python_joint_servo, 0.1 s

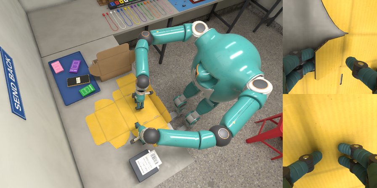R joints 97 46 -72 88 81 -82 -15, 561 -89 20, 13 3 -99, 20 98 6, 24, tips 0 -21 144, 12 21 147, -12 21 147. L joints 99 40 -72 54 -75 75 -58, 640 81 33, 1 -36 -93, -1 -93 36, 50, tips 0 34 146, 12 -32 147, -12 -32 147. Torso joints 433. Base. Camera 793 280 956, -28 -40 -88, -87 50 5
right.servo_j([1.688, 0.801, -1.253, 1.537, 1.406, -1.438, -0.264])
right.gripper.move(0.024)
right.move_thumb(0.000, -0.021, 0.144)
right.move_index(0.012, 0.021, 0.147)
right.move_middle(-0.012, 0.021, 0.147)
left.servo_j([1.728, 0.695, -1.253, 0.943, -1.304, 1.305, -1.013])
left.gripper.move(0.050)
left.move_thumb(0.000, 0.034, 0.146)
left.move_index(0.012, -0.032, 0.147)
left.move_middle(-0.012, -0.032, 0.147)
torso.move(0.433)
base.move(0.000, 0.000, 0.000)

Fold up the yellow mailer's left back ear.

right.servo_j([1.659, 0.801, -1.267, 1.530, 1.390, -1.410, -0.272])
right.gripper.move(0.037)
right.move_thumb(0.000, -0.034, 0.149)
right.move_index(0.012, 0.020, 0.147)
left.servo_j([1.756, 0.673, -1.254, 0.947, -1.322, 1.289, -0.983])
torso.move(0.432)
